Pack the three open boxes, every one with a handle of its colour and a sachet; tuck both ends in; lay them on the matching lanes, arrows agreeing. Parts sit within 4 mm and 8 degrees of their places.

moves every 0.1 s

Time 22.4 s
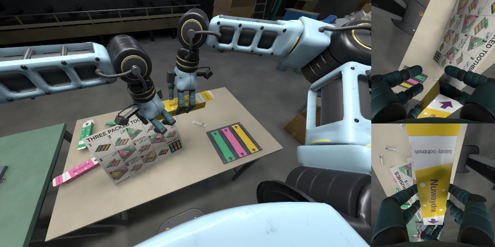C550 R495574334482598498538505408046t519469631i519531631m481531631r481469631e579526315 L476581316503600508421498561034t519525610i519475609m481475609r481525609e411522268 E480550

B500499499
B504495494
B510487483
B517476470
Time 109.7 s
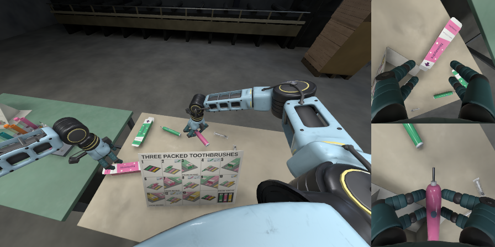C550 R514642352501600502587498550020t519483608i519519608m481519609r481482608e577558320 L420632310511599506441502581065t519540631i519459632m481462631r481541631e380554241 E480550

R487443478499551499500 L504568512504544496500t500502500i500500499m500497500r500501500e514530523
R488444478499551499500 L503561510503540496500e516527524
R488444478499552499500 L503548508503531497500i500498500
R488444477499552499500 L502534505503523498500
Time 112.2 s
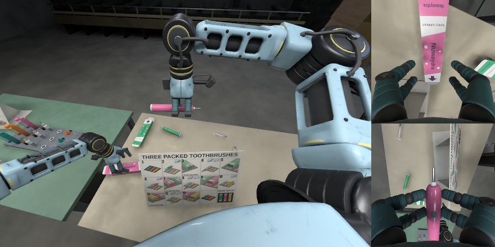C550 R499576326502600494496495400020t519483608i519519608m481519609r481482608e573529318 L421658314517598502486500599067t519542631i519458631m481459631r481542631e387567250 E480550

L501539498
L501533498
L500527498
L501518498
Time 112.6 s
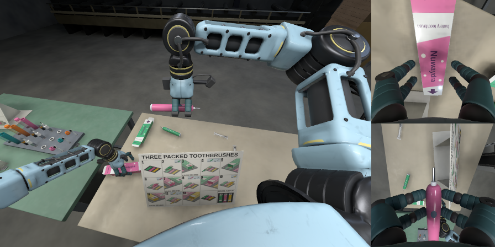C550 R499576326502600494496494400020t519483608i519519608m481519609r481482608e573528318 L422669313518598502487501599067t519542631i519458631m481459631r481542631e390573252 E480550

L500511498
L500505499
hold
hold
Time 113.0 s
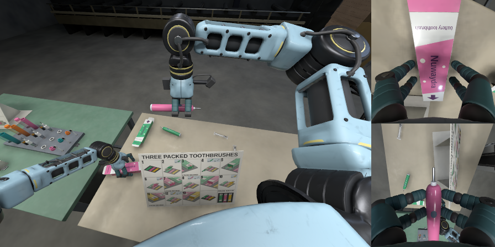C550 R499576326502600494496495400020t519483608i519519608m481519609r481482608e573528318 L421672313517598502487500599067t519542631i519458631m481459631r481542631e391575252 E480550

L501500499t500495500i500504500m500505500r500496500
hold
Li500505500m500505500
Lt500495500i500505500m500505500r500496500
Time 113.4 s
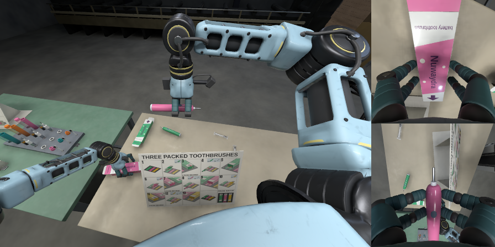C550 R499576326502600494496494400020t519483608i519519608m481519609r481482608e573528318 L421672313517598502487500599059t519537631i519462631m481463631r481538631e391575252 E480550

Lt500495500i500505500m500505500r500495500
Lt500495500i500505500m500505500
Lt500495500i500505500m500505500r500495500
Lt500495500i500505500m500505500r500495500
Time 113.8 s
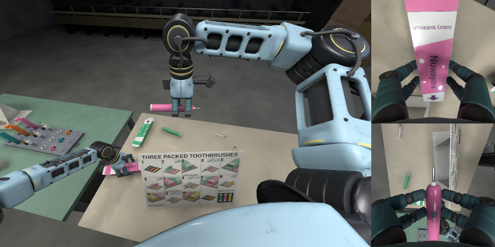C550 R499576326502600494496494400020t519483608i519519608m481519609r481482608e573528318 L421672313517598502487500599049t519532631i519467631m481467631r481534632e391575252 E480550

Lt500500499i500501500m500499500r500495500
Lt500498499i500503499m500502499r500498499
Lt500495499i500509499m500508499r500493499
Lt500491498i500515497m500515497r500488497
Lt500490498i500516497m500516497r500486497
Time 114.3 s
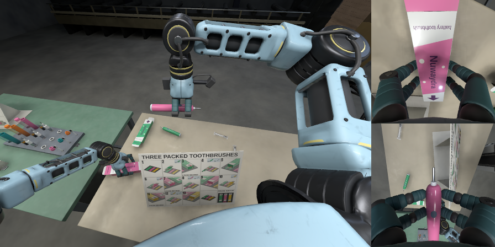C550 R499576326502600494496494400020t519483608i519519608m481519609r481482608e573528318 L421672313517598502487500599046t519531631i519468631m481469631r481532631e391575252 E480550

Lr500486497
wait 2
L497491498
L494481497e492487496
L489470495
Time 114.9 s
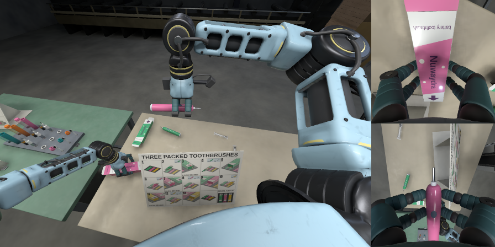C550 R499576326502600494496494400020t519483608i519519608m481519609r481482608e573528318 L421671313517598502487500599046t519531630i519468631m481469631r481531631e390574251 E480550

L485461493
L482450492
L481440492
L481431492
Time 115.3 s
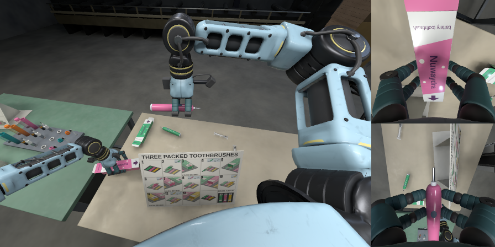C550 R499575326502600494496494400020t519483608i519519608m481519609r481482608e573528318 L416657311517598503487500599046t519531630i519468631m481469631r481531631e385566246 E480550

L482424493e484468477
L486420494e487468479
L489418495e490469482
L493417496e492471485
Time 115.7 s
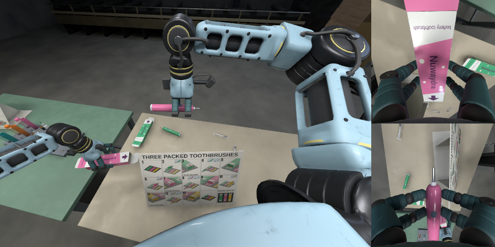C550 R499576326502600494496494400020t519483608i519519608m481519609r481482608e573529318 L411634310517598503487499599046t519531630i519468631m481469631r481531631e380556238 E480550

L496416497e496472489
L499415498e498474493
L500416498e500473496
L501421499
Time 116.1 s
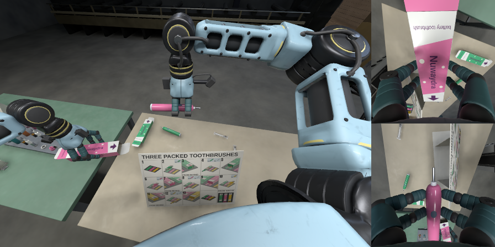C550 R499575326502600494496494400020t519483608i519519608m481519609r481482608e573528318 L410609309517598503487499599046t519531630i519468631m481469631r481531631e378548234 E480550

Rt500503499m500493495r500506497 L501430499
L502444499
L501460499
L501476499
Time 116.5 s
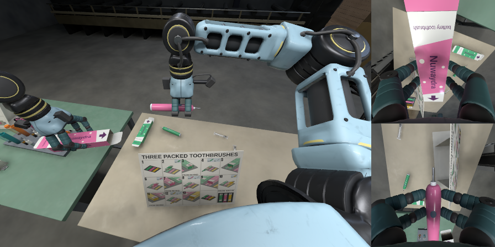C550 R498575326502600494496494400020t519482609i519519608m481518608r481482609e573528318 L410590309517598503487500599046t519531630i519468631m481469631r481531631e379542234 E480550

hold
hold
hold
hold
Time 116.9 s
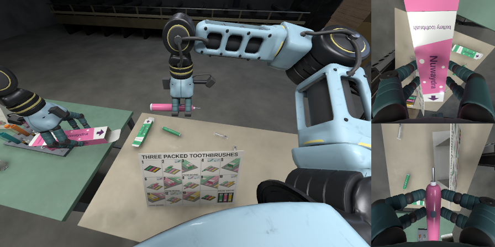C550 R499575326502600494496494400020t519482609i519519608m481518608r481482609e573528318 L410587309518598502487500599046t519531630i519468631m481469631r481531631e379541234 E480550

L501499499
L502498502502500500500
L509494519511498496500
L516488538522496491500
L521481554531495487500
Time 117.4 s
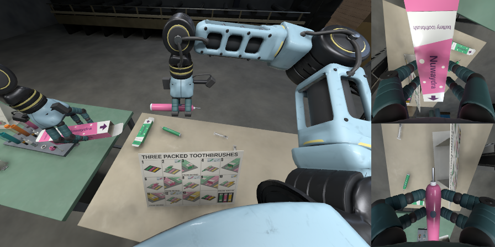C550 R499575326502600494496495400020t519482609i519519608m481518608r481482609e573528318 L412586316522597514485489598046t519531630i519468631m481469631r481531631e379542235 E480550

L523475561535494485500
L522467561537494484500e500505502
L521460559538493484500e499506499
L518453555539493484500e499504498
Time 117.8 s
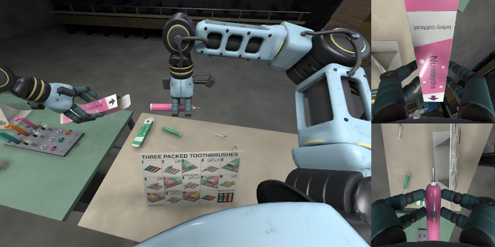C550 R499575326502600494496494400020t519482609i519519608m481518608r481482609e573528318 L419576335534581549475458587046t519531630i519468631m481469631r481531631e379543235 E480550

Rt500504498m500494497 L515447551540493483500
L512442546540493483500
L508437540540493483500
L505433534539493483500
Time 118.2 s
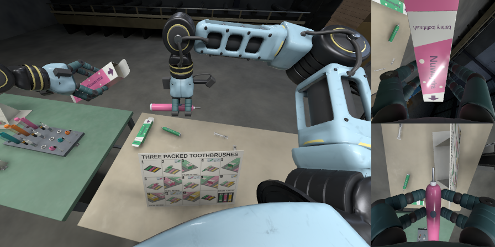C550 R499575326502600494496495400020t519482609i519519608m481518608r481482609e573528318 L422558351540549578460433563046t519530630i519468631m481469631r481531631e379545235 E480550

L501430527539494483500
L498427520539494484500e500506501
L494426513539493484500e500503501
Re499500501 L492427506539493484500e500506501
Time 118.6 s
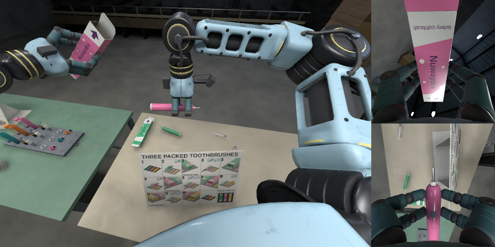C550 R499575326502600494496494400020t519482609i519519608m481518608r481482609e573528318 L421536358539508592445422531046t519530630i519468631m481469631r481531631e379547235 E480550

Re498500501 L492428499538494484500e502528508
L491431492537495485500e508553517
L488433486536496485500e515570522
L483444485531495486500e519566523
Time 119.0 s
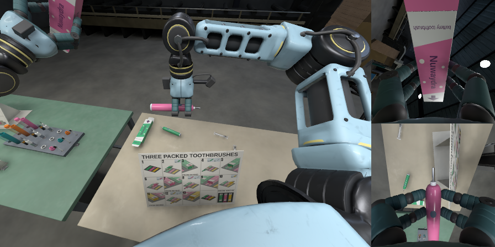C550 R499575326502600494496495400020t519482609i519519608m481518608r481482609e573529318 L420514356534469589433426500046t519531630i519468631m481469631r481531631e380557239 E480550

L481458485524495488500e520554520
L485474489516496492500
hold
hold
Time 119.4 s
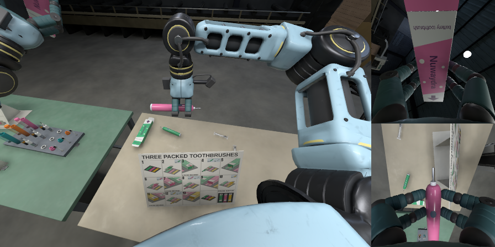C550 R499575326502600494496495400020t519482609i519519608m481518608r481482609e573529318 L415506353527452584428432485046t519531630i519468631m481469631r481531631e384570243 E480550

hold
hold
hold
L508485485511505499500
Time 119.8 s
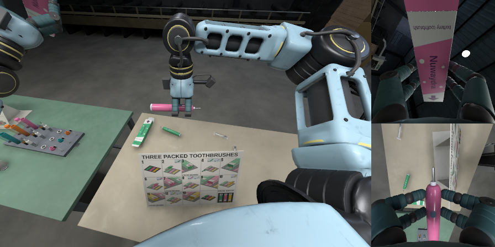C550 R499575326502600494496494400020t519482609i519519608m481518608r481482609e573529318 L415505353527451583427433484046t519531630i519468631m481469631r481531631e385571243 E480550

L516471471521511500500
L526464457528517502500
L534467450528522505500
L542480451522525510500
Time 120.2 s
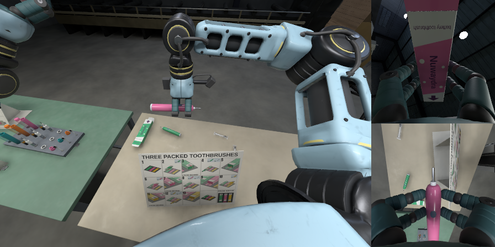C550 R499575326502600494496494400020t519482609i519519608m481518608r481482609e573529318 L422495341540433562426437479046t519530630i519468631m481469631r481531631e383568241 E480550

L549495456514527515500
L551511467503526521500
L551525477493523526500
Rt500505497i500494497m500494498r500507496 L544536487484518529500
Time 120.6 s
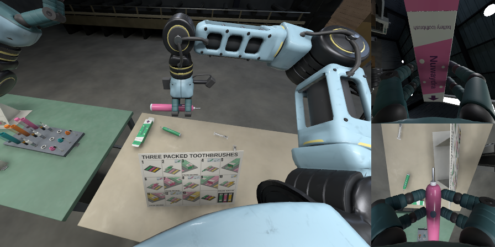C550 R499575326502600494496494400020t519482609i519519608m481518608r481482609e573529318 L438498332567441546436423494046t519530630i519468631m481469631r481531631e380558238 E480550

L537545493479514530500
L526551498474508529500
L516555502471504528500
L506556504469499527500
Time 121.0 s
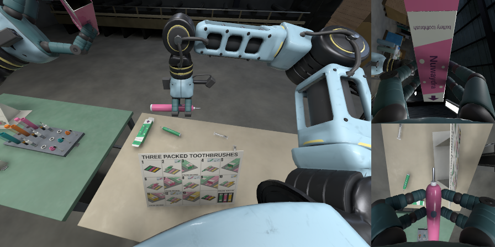C550 R499575326502600494496494400020t519483608i519519608m481519609r481482609e573529318 L447514331584476549461410521046t519530630i519468631m481469631r481531631e378547234 E480550

L500556503469497526500
L500556498468498524500e503466489
L502555491467500522500e505468494
L504554485466502520500e507469497
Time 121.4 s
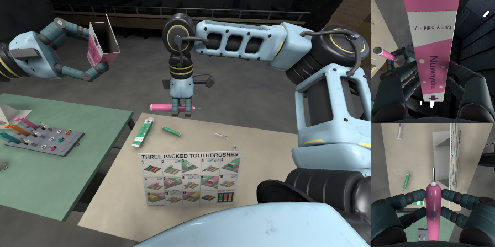C550 R499575326502600494496494400020t519483608i519519608m481519609r481482609e573529318 L447532331585513552482416550046t519531630i519468631m481469631r481531631e379537230 E480550

L503553480465503520500
L500551478465501520500
L495549477465499521500
L490547476465496521500
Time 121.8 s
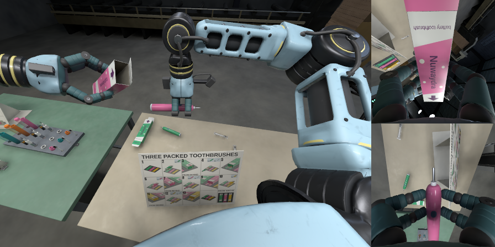C550 R499575326502600494496494400020t519483608i519519608m481519609r481482609e573528318 L447548325579546540498437578046t519531630i519468631m481469631r481531631e380529229 E480550

L485544476466493522500
L480541475467491522500
L476538476469488523500e509481504
L472534475470486523500e508484504
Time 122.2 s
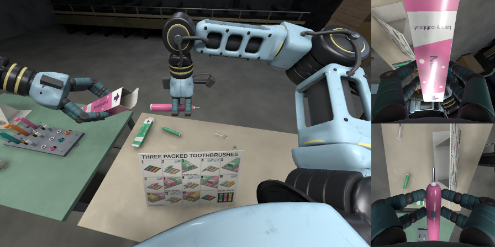C550 R498575326502600494496494400020t519483608i519519608m481519609r481482609e573529318 L440562317563573526500467594046t519530630i519468631m481469631r481531631e383523229 E480550

L470530476472484524500e506490505
Rt500504498m500493496 L467525476473482525500e505493506
L466521477475480525500e505494507
L468516479478480524500e504496509
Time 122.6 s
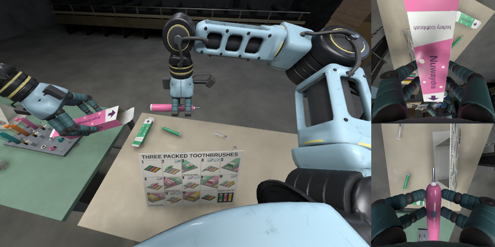C550 R499575327502600494496494400020t519483608i519519608m481518609r481482609e573529318 L429571310539591512486493599046t519530630i519468631m481469631r481531631e384521230 E480550

L475512483481480523500e506494512
L493508492485485518500e511490520
L512505503490489513500
L531503514494494508500
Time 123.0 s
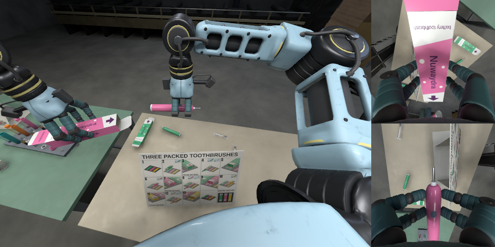C550 R499576327502600495496495400020t519483608i519519608m481518609r481482609e573529319 L426574308520598502470504595046t519530630i519468631m481469631r481531631e387519234 E480550

R502500499 L542501520
L540500519
L532499515
L520499508
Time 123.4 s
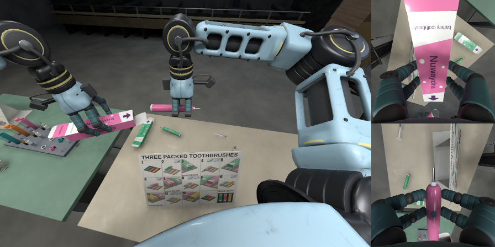C550 R498576326502600494496494400020t519483608i519519608m481518609r481482609e573529318 L436574313517599501468505595046t519531630i519468631m481469631r481531631e393515243 E480550

L510499503500500499500
hold
hold
L501500499
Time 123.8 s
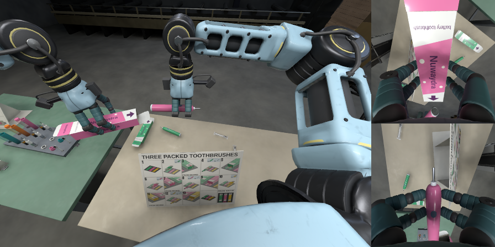C550 R499576326502600494496495400020t519483608i519519608m481518609r481482609e573529318 L438574314518598500468505595046t519531630i519468631m481469631r481531631e395515245 E480550

hold
R499500499
R492503499501498501500
R483507498501496502500
R477511495501496502500
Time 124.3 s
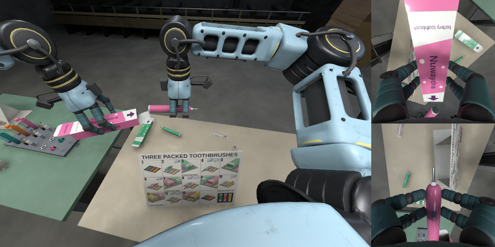C550 R496577326501600495498495400020t519483608i519519608m481518609r481482609e571529319 L438574314518598500468505595046t519531630i519468631m481469631r481531631e394515245 E480550

R476512493501497501500
R477511492
R480508492
R480505493500498501500
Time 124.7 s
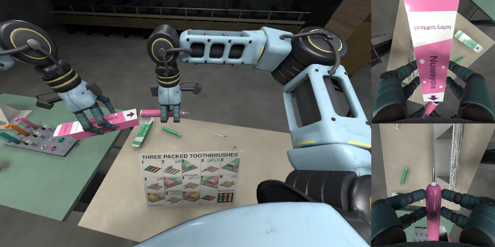C550 R489580324501600496500496400020t519483608i519519608m481518609r481482609e565529320 L438574314518598500469505595046t519530630i519468631m481469631r481531631e395515245 E480550

R479502495500495501500
R475501499500490501500
R470500503500485501500
R467500506500482501500
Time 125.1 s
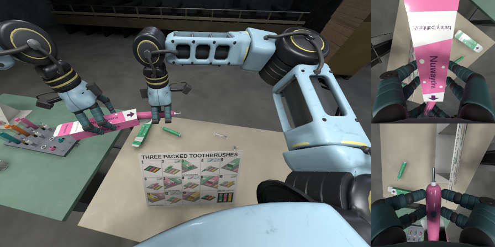C550 R481581325501600495511495401020t519483608i519519608m481518609r481482609e558530321 L438574314518598500468505595046t519530630i519468631m481469631r481531631e394515246 E480550

R466500507500481502500
R467501506501483502500
R469501504501485502500
R475500502501489501500
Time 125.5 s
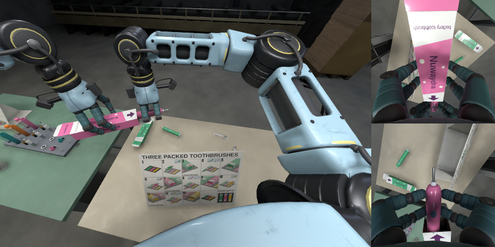C550 R471581327501600495528495404020t519483608i519519608m481518609r481482609e548531321 L438574314518598500469505595046t519530630i519468631m481469631r481531631e395515245 E480550

R482500501501492501500t500503499i500495498m500495497r500505497
Rt500501499i500498499m500498499r500502499
R496500500t500499500i500501500m500501500r500499500
R500500500500499501500t500497500i500503500m500503500r500497500
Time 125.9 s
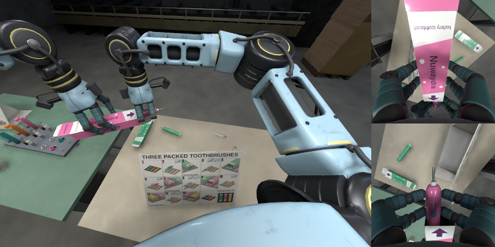C550 R467581327501600496533496406022t519482609i519520609m481520609r481481609e543531320 L438574314518598500469505595046t519530630i519468631m481469631r481531631e395515245 E480550

Rt500495500i500505500m500505500r500495500
Rt500493500i500506501m500506500r500493500
R501499499i500504500m500504500r500495500
Rt500497500
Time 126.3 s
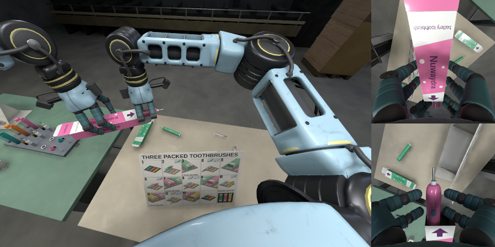C550 R467581327500600495534496406034t519475609i519525609m481525609r481475609e543531321 L438574314518598500468505595046t519531630i519468631m481469631r481531631e395515245 E480550

R504499500500499500500
R519499506500496500500t500500501 Lt500492499i500515496m500515496r500487498
R537499513501492500500
R547499518501487500500
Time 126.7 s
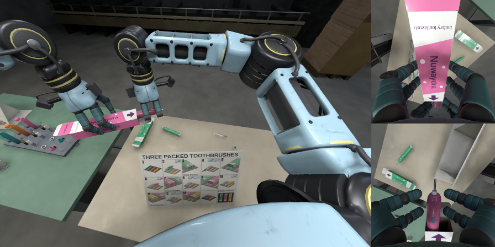C550 R473581330500600496538496408033t519475610i519525609m481525609r481475609e547532321 L438574314518598500469505595046t519531631i519469631m481470630r481532631e395515245 E480550

R548499520500483500500
R540499519500479500500
R528499518500477501500
R514499517500476503500
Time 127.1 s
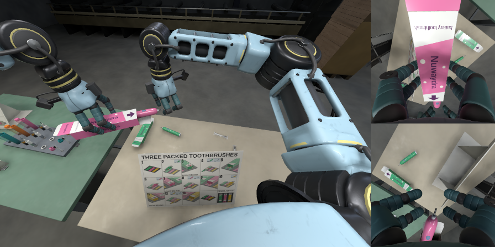C550 R484581336500600496557497418033t519475610i519525609m481525609r481475609e557533322 L438574314518598500468505595045t519531631i519469631m481470630r481532631e394515245 E480550

R503500516499476505500
R495501512499479506500
R490501509499483505500
R484500502499488504500
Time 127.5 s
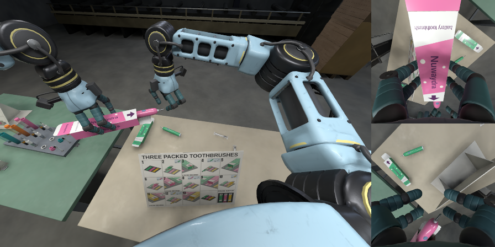C550 R483581340496600494573499432033t519475610i519525609m481525609r481475609e559535322 L438574314518598500468505595045t519531631i519469631m481470630r481532631e395515245 E480550

R479500496
R472499490e474497499
R465499487e468495497
R461499485
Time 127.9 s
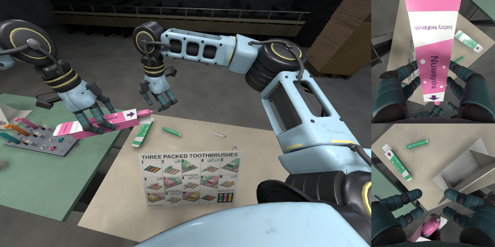C550 R474581338495600493576499435033t519475610i519525609m481525609r481475609e552535322 L438574314518598500468505595045t519531631i519469631m481470630r481532631e394514245 E480550

R459499484
R462500484
R467500486
R475500489
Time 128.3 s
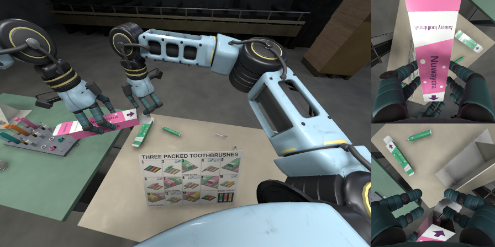C550 R462581333495600493576499435033t519475610i519525609m481525609r481475609e541534321 L438574314518598500468505595045t519531631i519469631m481470630r481532631e395514245 E480550

R482499491
R488499494
R493499496
hold
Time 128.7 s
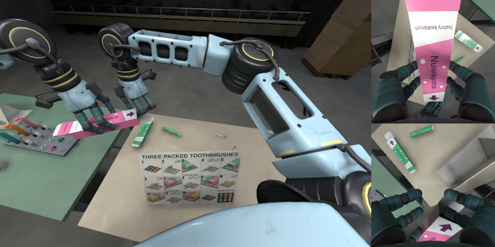C550 R458581332495600493576500435033t519475610i519525609m481525609r481475609e536534320 L438574314518598500469505595045t519531631i519469631m481470630r481532631e395514245 E480550

R499500498
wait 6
R502499499
hold
hold
